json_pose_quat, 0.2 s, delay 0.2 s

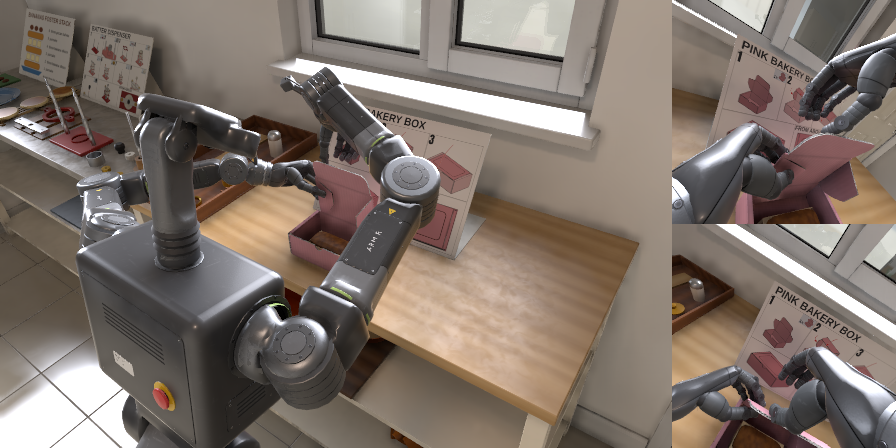R 571 129 225, -14 17 -98, 99 4 -13, 36, tips 15 22 124, 21 73 126, 4 74 125, -12 74 121, -27 76 110. L 550 145 139, 3 -91 -41, -100 -2 -3, 1, tips 15 -38 123, 23 -54 124, 5 -55 124, -12 -57 121, -28 -54 109. Base. Camera -248 -557 826, 61 52 -60, 61 -79 -6
{"right": {"position": [0.571, 0.129, 0.225], "rotation": [0.109, -0.693, -0.712, -0.014], "gripper": 0.036, "thumb": [0.015, 0.022, 0.124], "index": [0.021, 0.073, 0.126], "middle": [0.004, 0.074, 0.125], "ring": [-0.012, 0.074, 0.121], "little": [-0.027, 0.076, 0.110]}, "left": {"position": [0.550, 0.145, 0.139], "rotation": [0.370, 0.595, -0.593, 0.397], "gripper": 0.001, "thumb": [0.015, -0.038, 0.123], "index": [0.023, -0.054, 0.124], "middle": [0.005, -0.055, 0.124], "ring": [-0.012, -0.057, 0.121], "little": [-0.028, -0.054, 0.109]}, "base": [0.000, 0.000, 0.000]}

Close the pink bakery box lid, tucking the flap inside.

{"right": {"position": [0.539, 0.129, 0.203], "rotation": [0.071, -0.699, -0.709, -0.054], "gripper": 0.040, "thumb": [0.014, 0.018, 0.124], "little": [-0.027, 0.076, 0.109]}, "left": {"position": [0.551, 0.145, 0.139], "rotation": [0.370, 0.596, -0.592, 0.397], "gripper": 0.000, "thumb": [0.015, -0.062, 0.112], "index": [0.020, -0.042, 0.119], "middle": [0.005, -0.048, 0.120], "ring": [-0.013, -0.055, 0.120], "little": [-0.027, -0.053, 0.108]}}
